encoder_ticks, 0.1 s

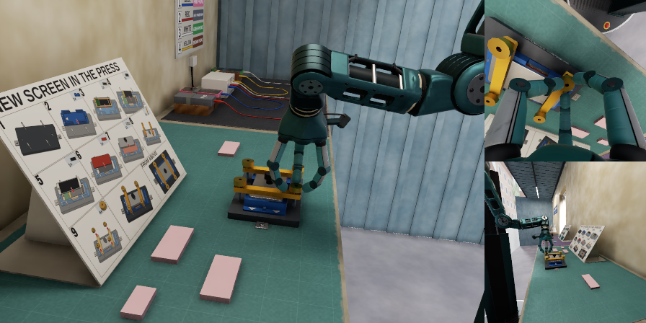R joints -80 10 90 -41 -104 -89, 212 326 70, 1 0 -100, -94 35 -1, 25, tips 0 -11 146, 19 11 151, -25 14 153. Torso joints 838. Base. Camera -485 621 408, 90 -23 -37, -23 -97 5
1141,2162,3069,1580,865,1039,25,0,-11,146,19,11,151,-25,14,153,838,0,0,2048

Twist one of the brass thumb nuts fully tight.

1141,2146,3112,1581,892,968,66,0,-42,152,37,21,152,-38,22,153,838,0,0,2048
